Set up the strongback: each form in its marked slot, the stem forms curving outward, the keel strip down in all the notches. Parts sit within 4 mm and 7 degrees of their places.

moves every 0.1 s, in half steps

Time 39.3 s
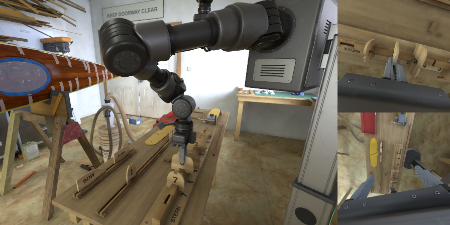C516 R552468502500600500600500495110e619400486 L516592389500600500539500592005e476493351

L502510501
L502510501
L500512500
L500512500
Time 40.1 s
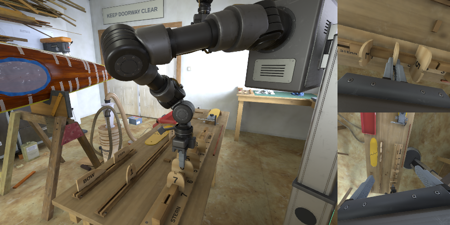C516 R552468502500600500600500495110e619400486 L517597389500600500539500592005e477495352

L500510500
L500508500
hold
hold
hold
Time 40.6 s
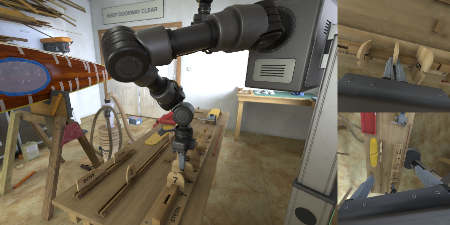C516 R552468502500600500600500495110e619400486 L517598389500600500539500592005e477496352

L500500500500502500526
hold
L500500500500500500500
hold
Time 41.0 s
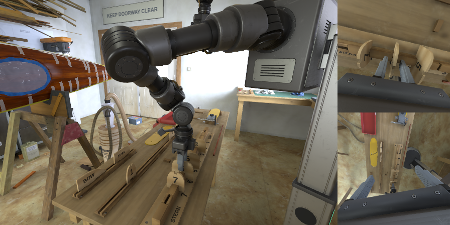C516 R552468502500600500600500495110e619400486 L516598389500600500540500592031e477496352

L502500501
hold
L500490500
L500474500
L492452500500492500500
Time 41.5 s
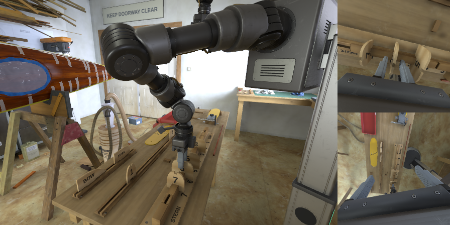C516 R551468502500600500600500495110e619400486 L516595389500600500539500592031e477495352

L477430501500478500500
L455426503500460500500
L432440502500440500500
L416458501498426499500
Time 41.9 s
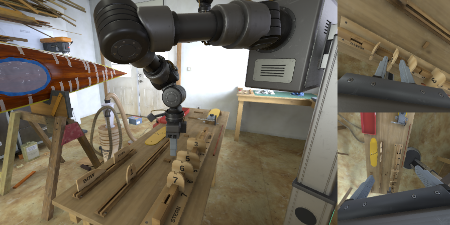C516 R552468502500600500600500495110e619400486 L506581390500600501507499600031e478485343

L410476501498420499500
L410488501500420500500
L410498501500420500500
L409506503499420502500
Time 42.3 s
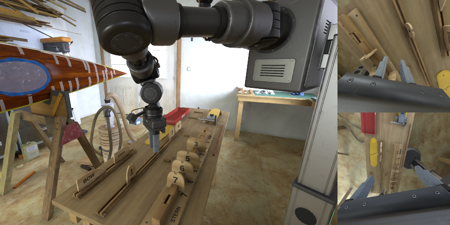C516 R552468502500600500600500495110e619400486 L487579390501600500451500587031e480482337

L409516503499420502500e495496511
L411532502499422502500e491502522
L413552502500424500500e486508531
L433572500500440500500e486522538
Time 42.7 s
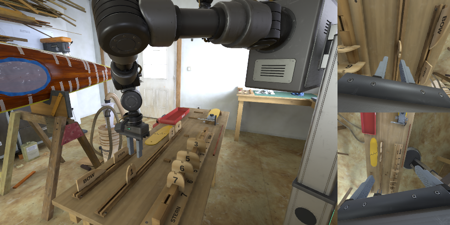C516 R552468502500600500600500495110e619400486 L471586390501600500416501554031e479482341

L460584500499466502500
L488580498499488502500
L500562500
L503538499
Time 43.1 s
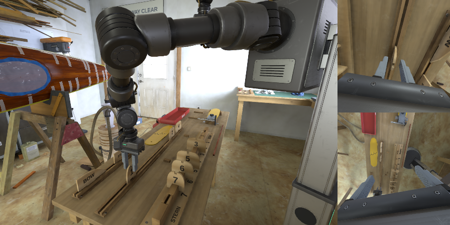C516 R551468502500600500600500495110e619400486 L465602391500600500408500540031e477488348

hold
L502502501500500500500
hold
hold
L500500500500500500468
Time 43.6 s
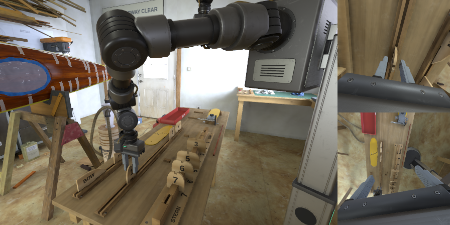C516 R552468502500600500600500495110e619400486 L465603390500600500408500540031e477490349

hold
hold
hold
L502500501
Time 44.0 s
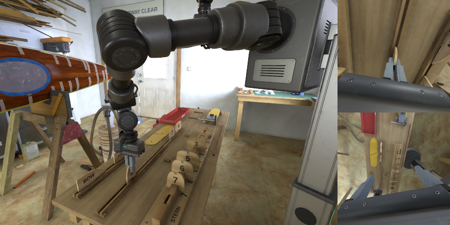C516 R552468502500600500600500495110e619400486 L465603390500600500408500540005e477490349

hold
L502496501
L500482500
L501460503
L515436513500508500500
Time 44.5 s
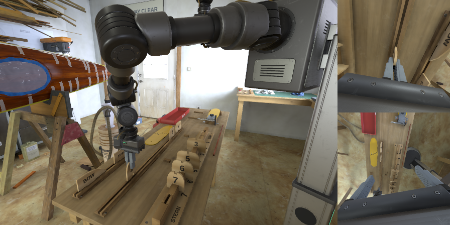C516 R551468502500600500600500495110e619400486 L466598391500600500408500540005e477488347

L533420529500516500500
L557420553500528500500
L575432574500538500500e485482541
L588448586498546499500e477486574
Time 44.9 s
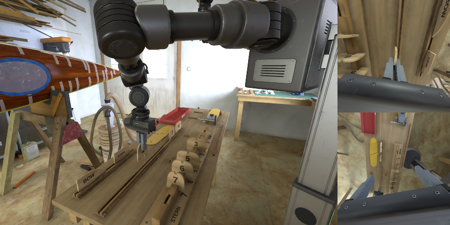C516 R552468501500600500600500495110e619401486 L478583402499600501419499559005e476483348

L593460592498548499500e475490595
L595472592500548500500
L595478592501548498500
L599482594501550498500
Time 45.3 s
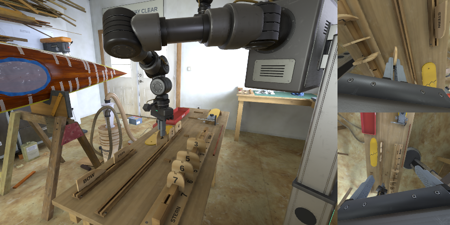C516 R551468502500600500600500495110e619401486 L498577421500600500444500583005e472482370

L599488594500550500500
L598494595500550500500e517488662
L598496595501550498500e531478663
L596498595500550500500
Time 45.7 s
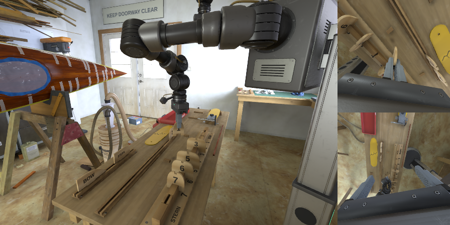C516 R552469502500600500600500495110e619400486 L518576441500600500478500597005e475481402

L599504594500548500500
L597510593500548500500
L595514590501548498500
L597520591501550498500e582518613
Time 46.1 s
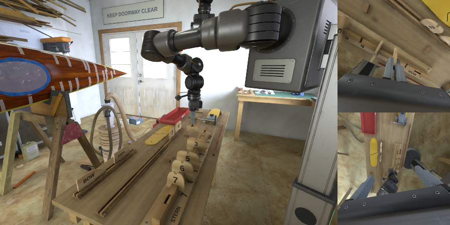C516 R552468502500600500600500495110e619400486 L538578460500600500513500599005e488484431

L592530587500548500500e586520602
L579542577502540501500e581530582
L563550561502530501500
L535548534503518499500
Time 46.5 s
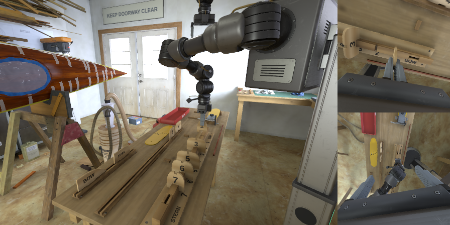C516 R552468502500600500600500495110e619401486 L554587475500600499538501592005e505489448

L511540512
L498524499
L497510497500500500500
hold
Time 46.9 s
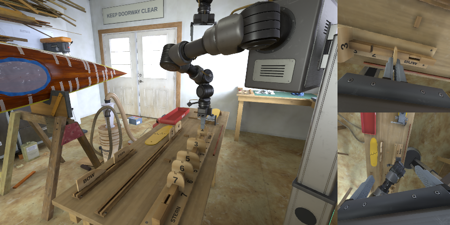C516 R551468502500600500600500495110e619400486 L554591475500600500540500592005e507494449

hold
L502498501
hold
hold
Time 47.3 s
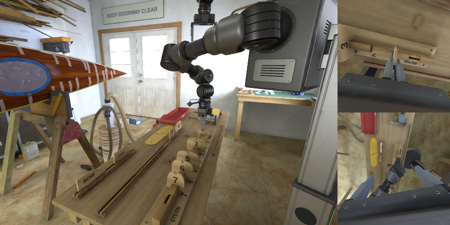C516 R552468502500600500600500495110e619401486 L554591475500600500540500592005e507494449

hold
L500498500
hold
hold
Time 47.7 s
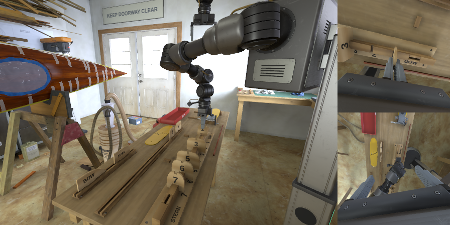C516 R552468502500600500600500495110e619401486 L554591475500600500540500592005e507494449

hold
hold
L501502498
L501506498
L500510500
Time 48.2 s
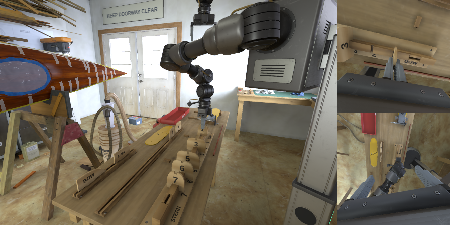C516 R552468502500600500600500495110e619401486 L554592475500600500540500592005e507494449

L500510500
L500510500
L500512500
L500512500
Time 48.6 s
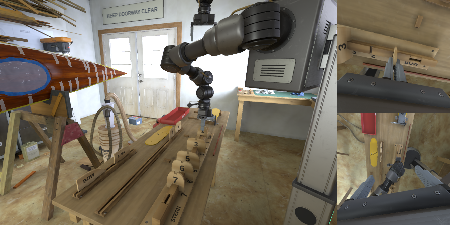C516 R552468502500600500600500495110e619401486 L554594475500600500540500592005e507496449

L500512500
L500512500
L500512500
L500512500
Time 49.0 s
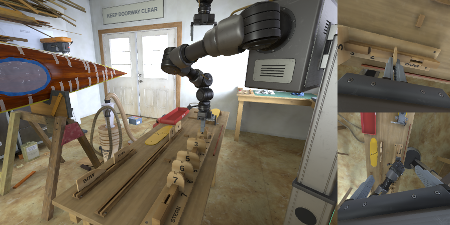C516 R552468502500600500600500495110e619401486 L554596475500600500540500592005e508498449

L500512500
L501510498
L501506498
hold
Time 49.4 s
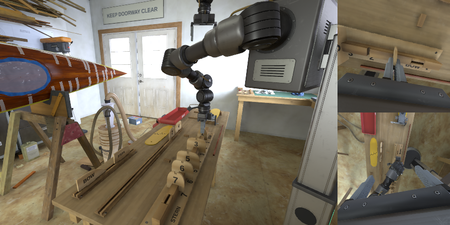C516 R552468502500600500600500495110e619400486 L554598475500600500540500592005e508499449

hold
L500502500500500500526
hold
hold
hold
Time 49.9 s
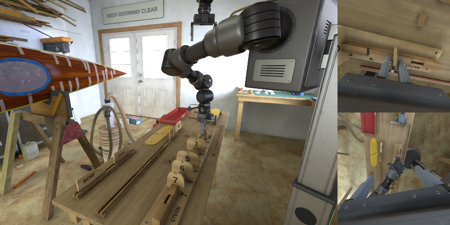C516 R552468502500600500600500495110e619401486 L554599475500600500540500592028e508499449

hold
hold
L502490501
L500474500
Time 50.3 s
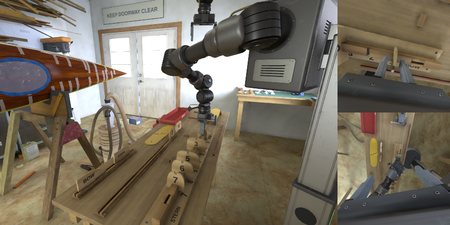C516 R552468502500600500600500495110e619401486 L554598475500600500540500592031e508499449

L493452502500508500500
L479430506500520500500
L460424513500540500500
L437438520500562500500e467426484
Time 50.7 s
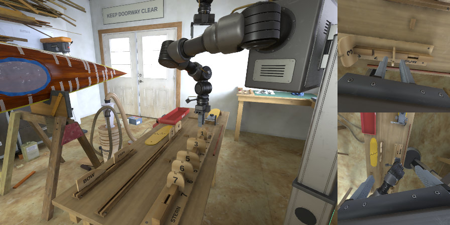C516 R552468502500600500600500495110e619400486 L550585477500600500553500585031e504489448

L423458524500574500500
L416472526500580500500
L419486525498580499500
L421496526500580500500
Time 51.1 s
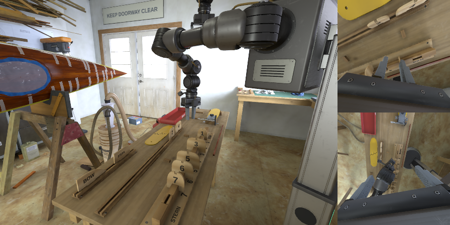C516 R552468502500600500600500495110e619401486 L534579482500600500589500545031e498478443

L421506526500580500500
L421514526500582500500e495486496
L421532526500580500500e503500503
L423552526502578501500e505526506
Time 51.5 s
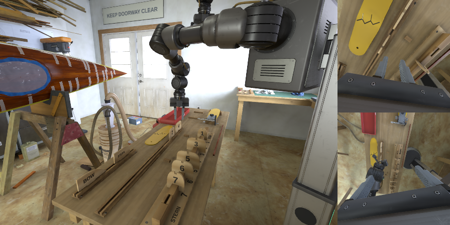C516 R552468502500600500600500495110e619400486 L517582487500600500599499490031e497476442

L440572519502562501500e506556506
L465584510502538501500e511570505
L489582503e512576502
L498564499e509564497
